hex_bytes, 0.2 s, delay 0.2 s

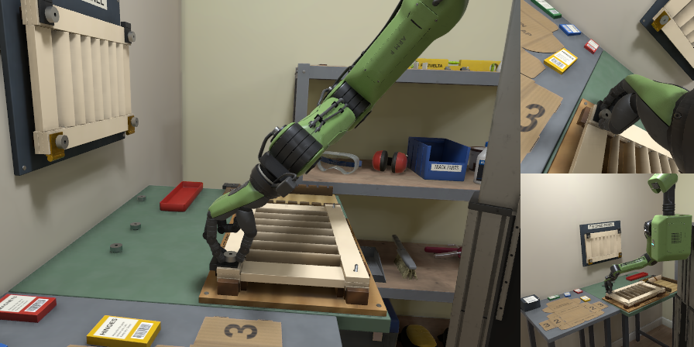R -43 302 648, 1 100 8, -98 -1 20, 16, tips 15 29 124, 24 59 125, 5 61 125, -10 40 63. Base. Camera 364, 1 23 97, 100 -4 0

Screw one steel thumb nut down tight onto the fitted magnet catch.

7FD7F8809817869925FDB8078467D27F97D47E67FF7DE7EB8008077F0800800800
